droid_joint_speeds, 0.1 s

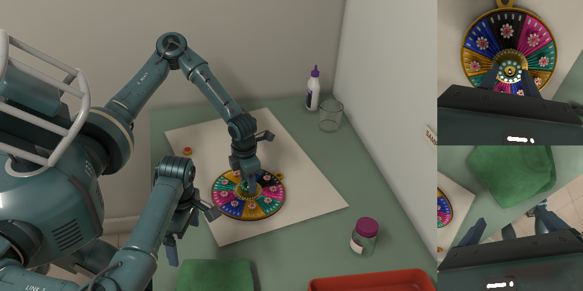R joints 103 8 -83 100 -75 97 -86, 349 45 153, 0 0 -100, 0 -100 0, 110. L joints -29 120 15 114 103 -63 73, 402 379 47, 7 6 -100, 63 -78 0, 48. Torso joints 151. Base. Camera 672 -567 963, -28 73 -62, 94 33 -3

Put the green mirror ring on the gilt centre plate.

[0.00, 0.00, 0.00, 0.00, 0.00, 0.00, 0.00, 0.00, -0.02, -0.01, -0.02, 0.03, -0.04, 0.04, 0.03, 0.61, 0.000, 0.000, 0.000, 0.00]
